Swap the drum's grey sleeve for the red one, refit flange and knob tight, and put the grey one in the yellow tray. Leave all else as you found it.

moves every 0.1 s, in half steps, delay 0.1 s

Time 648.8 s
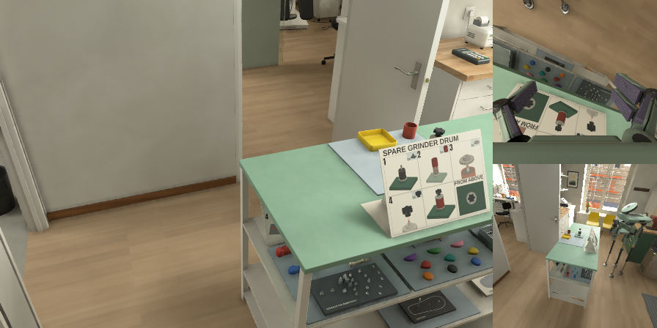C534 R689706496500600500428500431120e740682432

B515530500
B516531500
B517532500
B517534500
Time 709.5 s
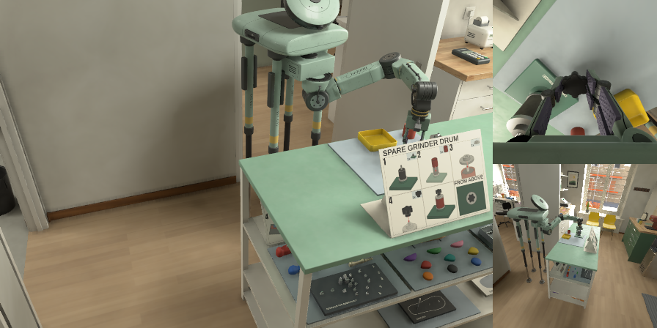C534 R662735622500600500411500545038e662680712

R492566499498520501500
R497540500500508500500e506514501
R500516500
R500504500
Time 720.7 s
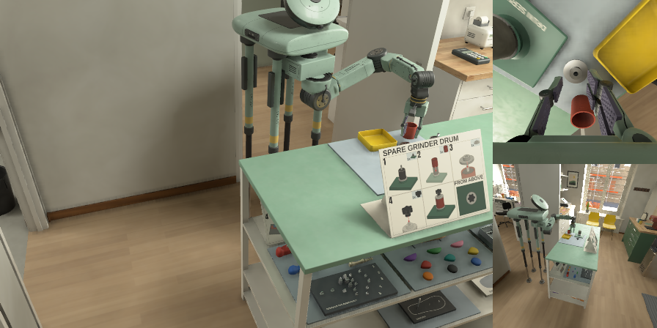C534 R678725661500600500415500553054e656680748

R524414455e505462439
R532426436e511466420
R540438423e513474406
R546458414e512484399
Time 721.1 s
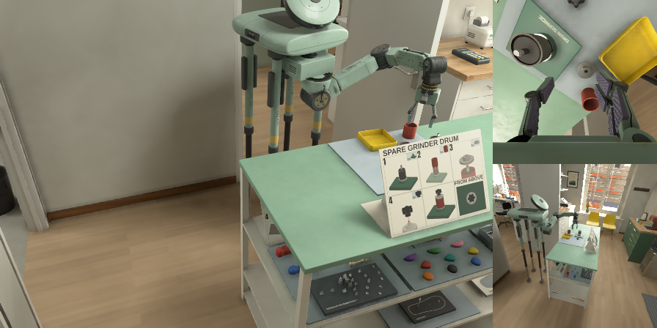C534 R685710648499600500415499553072e658673733

R547476413e510494396
R542498422e509504408
R534520438e508514434
R521552465e513524473
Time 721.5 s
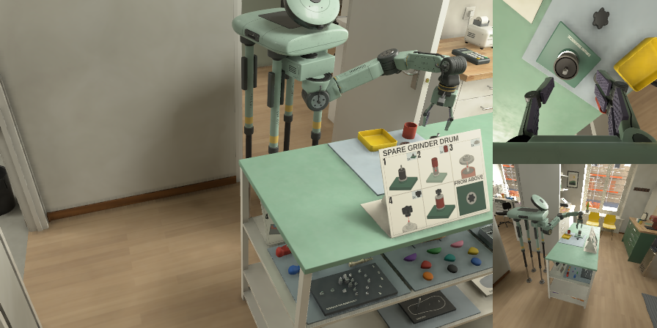C534 R693711633499600500415499553072e660674714

R509578486e516534505
R503582500e515536521
R501568502e512530516
R500538500
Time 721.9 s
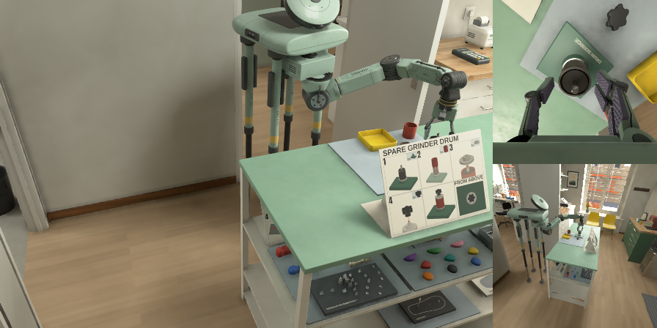C534 R693726633500600500415500553072e663680716

hold
R500502500
hold
hold
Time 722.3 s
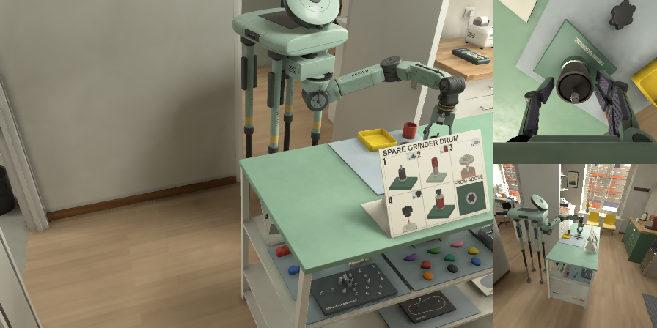C534 R693726633500600500415500553072e663681716

hold
R500498500500500500471
hold
R500500500
hold
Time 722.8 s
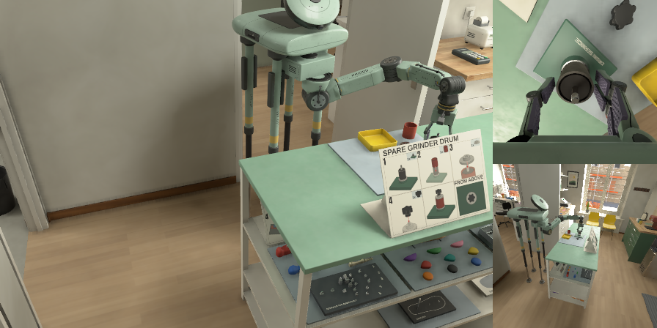C534 R693726633500600500415500553062e663681716

hold
hold
hold
hold
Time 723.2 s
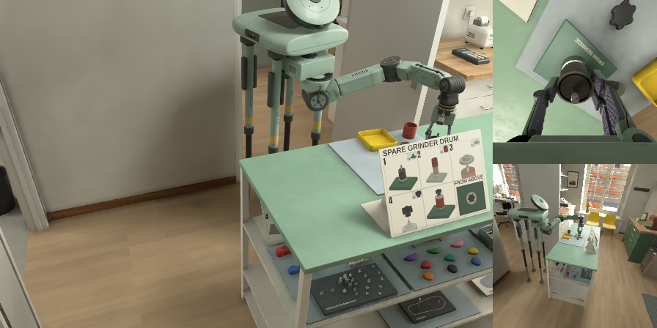C534 R693726633500600500415500553054e663681716

hold
hold
hold
hold
R500476500
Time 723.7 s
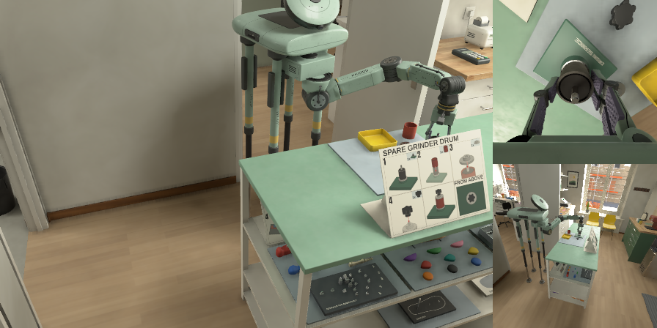C534 R693726633500600500415500553054e663681716

R500448500
R499424498
R498418501e485462479
R500416500e480458480
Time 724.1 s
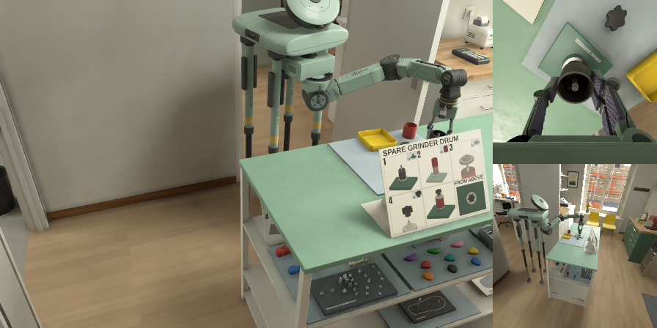C534 R693715633500600500415500553054e661676713

R497422502
R476448515500502500500
R455482533
R435506553500504500500e493490578
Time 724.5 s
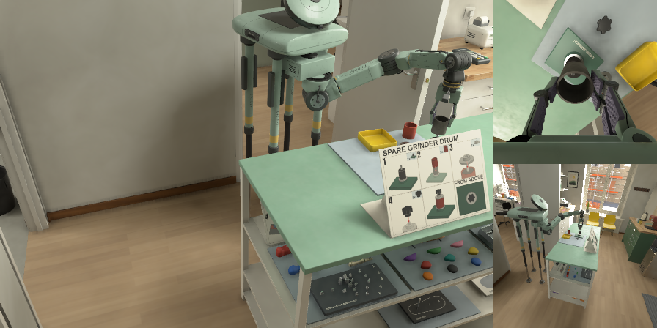C534 R690702635500600500416500554054e658670716

R424518561e490494587
R418526563501504502500e499516586
R419530562501504502500e506536575
R419534562500504503500e500534574
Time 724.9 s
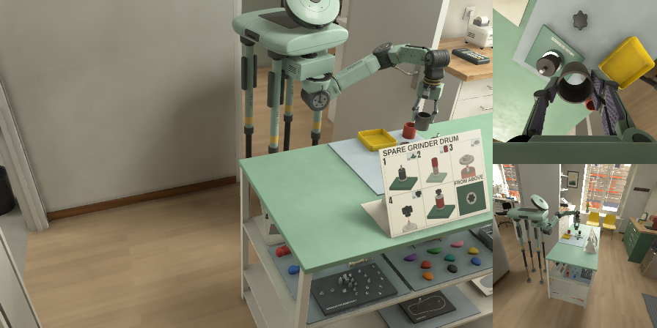C534 R674705647502600500417501556054e657673733

R419538562501504504500
R419540562502504503500
R421546561501504502500e477510569
R427550556501504502500e474506566
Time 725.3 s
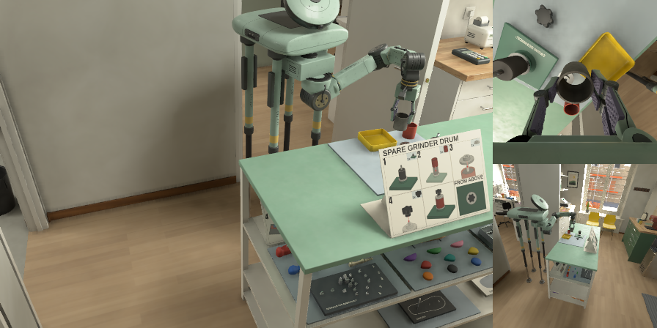C534 R656715661501600500419501558054e654677748

R434556552500504503500e478516558
R450554537500504503500
R468548524500504503500
R486528511
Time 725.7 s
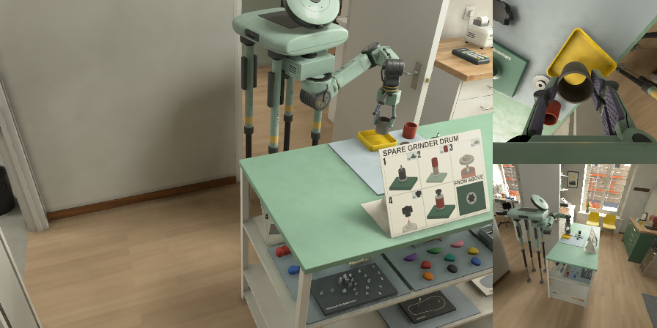C534 R645725669501600500421501561054e651680758

hold
hold
hold
R500514500
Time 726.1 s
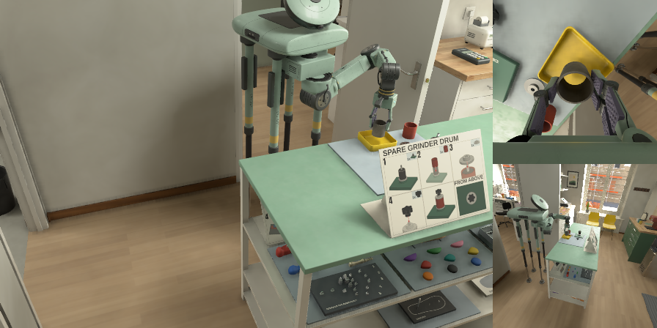C534 R645727669500600500421500561054e651681758

R500530500
R500542500
R500544500
R500534500500500500500
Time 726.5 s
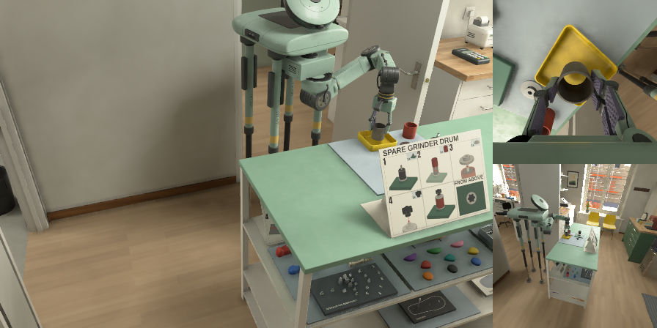C534 R645733669500600500421500561054e652684759

R500524500
hold
R500504500
hold
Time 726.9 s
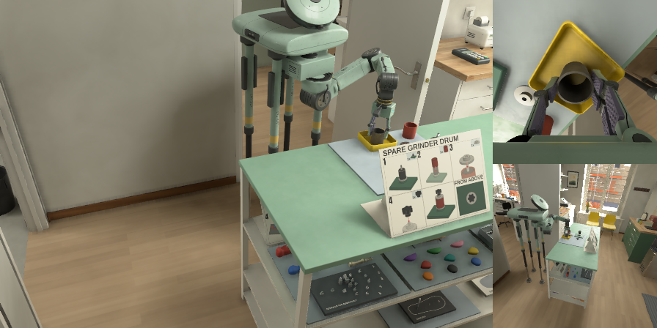C534 R645737669500600500421500561054e653686759

hold
R500502500500500500514
hold
hold
hold
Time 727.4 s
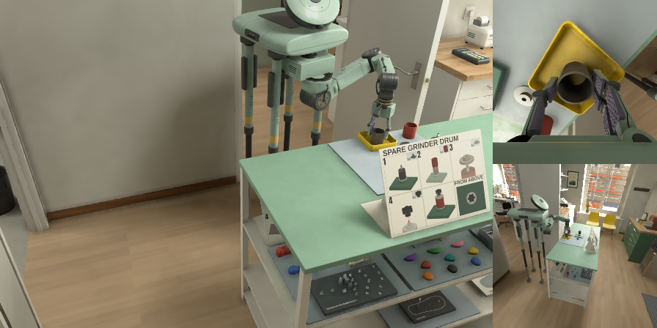C534 R645737669500600500421500561068e653686759

hold
hold
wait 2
R500486500
R500470500
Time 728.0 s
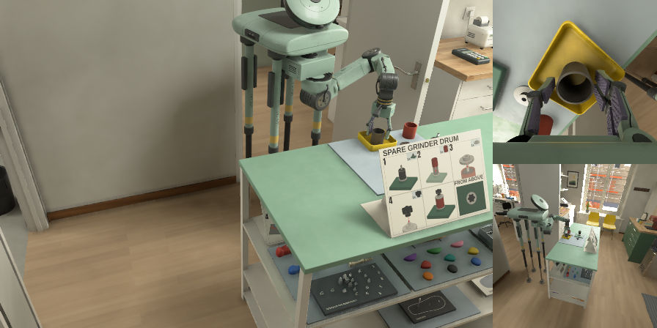C534 R645736669500600500421500561068e653686759

R500454500
R504450502500500500508
R523456508e490482503
R549468519
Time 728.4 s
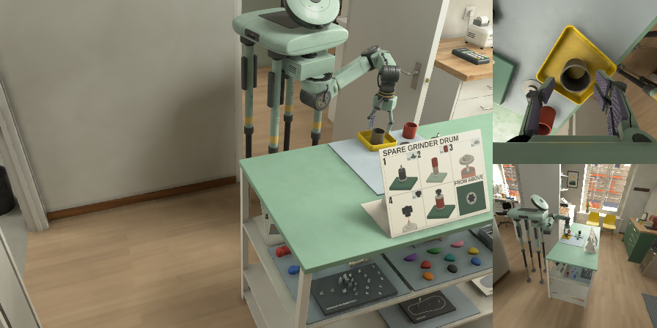C534 R647727670500600500421500561074e651682759

R576480529
R591490535
R599496536
R597500537e497514512
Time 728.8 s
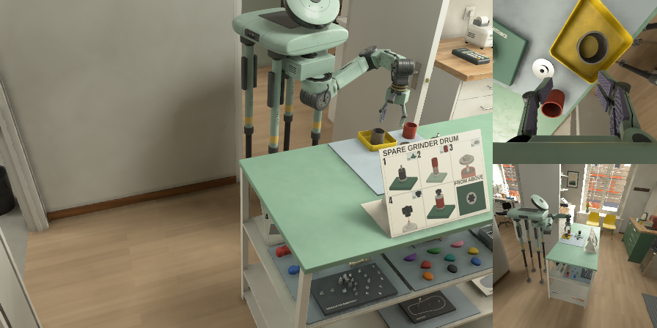C534 R664724677499600499421500561076e650686763

R597506537e490494513
R593510535e486482511
R572516526e494492505
R553520521e500506503
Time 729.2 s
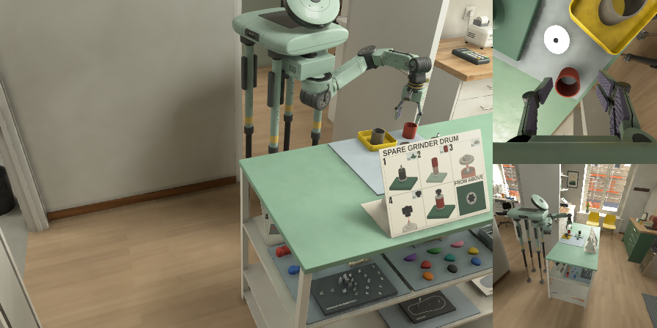C534 R683726684499600500421499561076e649685765

R527514510
hold
hold
hold
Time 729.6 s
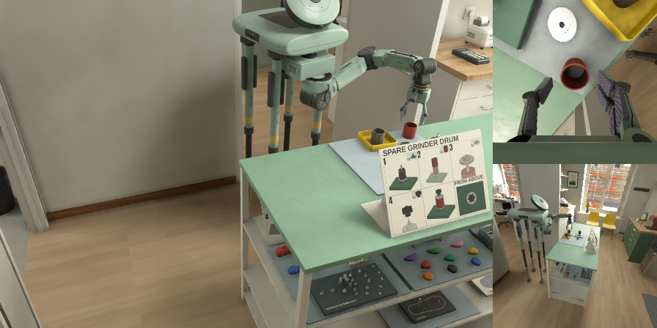C534 R686728685500600500421500561076e649686765

R499516498
R499532498
R499544498
R500544500
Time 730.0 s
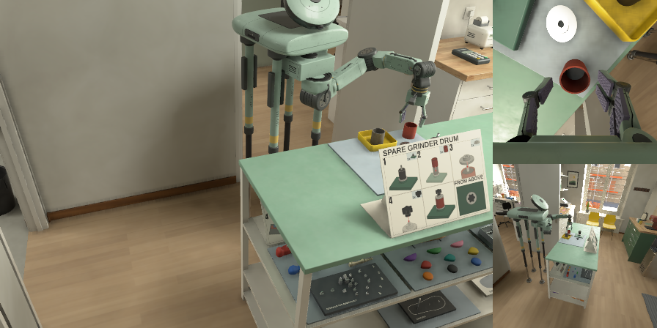C534 R685734685500600500421500561076e649689766

R500534500
R500522500
hold
hold
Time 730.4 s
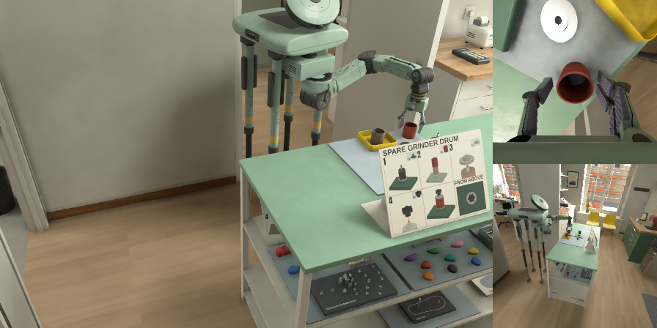C534 R685738685500600500421500561076e650692767

hold
R500500500500500500467
hold
hold
hold
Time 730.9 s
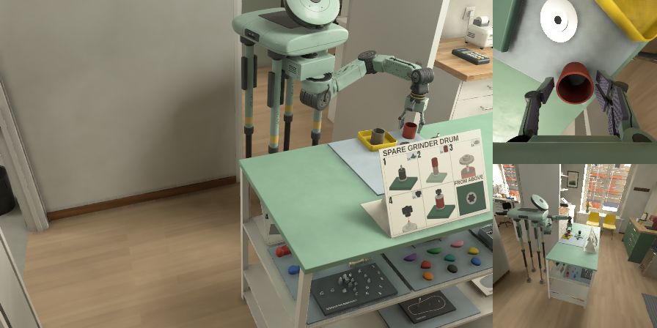C534 R686738685500600500421500561060e650692767

hold
hold
hold
hold
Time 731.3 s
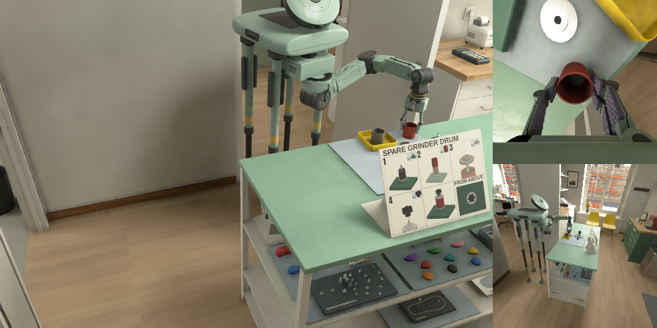C534 R685738685500600500421500561054e650692767

hold
hold
hold
hold
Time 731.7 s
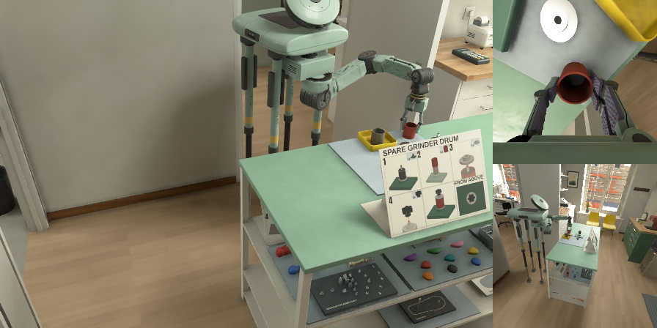C534 R686738685500600500421500561053e650692767

R500486500
R500470497e496478495
R502444486
R503426470
R508422450
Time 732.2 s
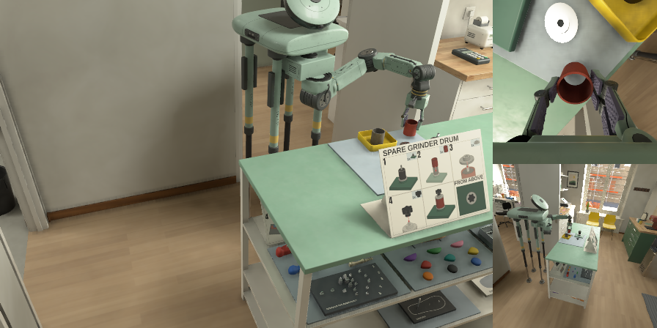C534 R686730683500600500421500561053e650686763

R508426434
R510434423e523456421
R512440419e520458416
R513446413e519464411
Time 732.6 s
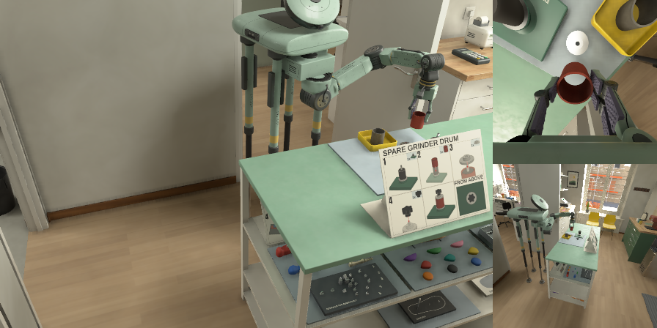C534 R688715669500600500421499561052e655677747

R513452413e515472409
R512454409e511474404
R512460409
R513466406
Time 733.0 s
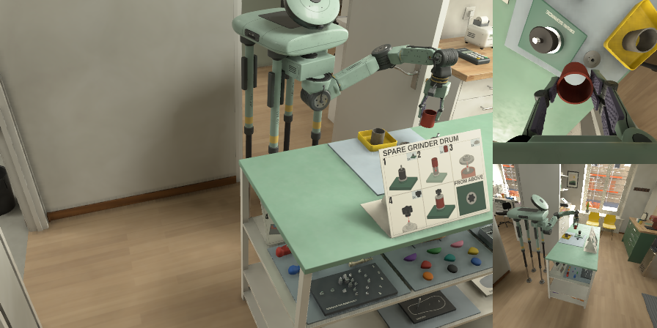C534 R690705651499600500421499561052e658672727

R513476410
R510494426
R506510451
R505512476
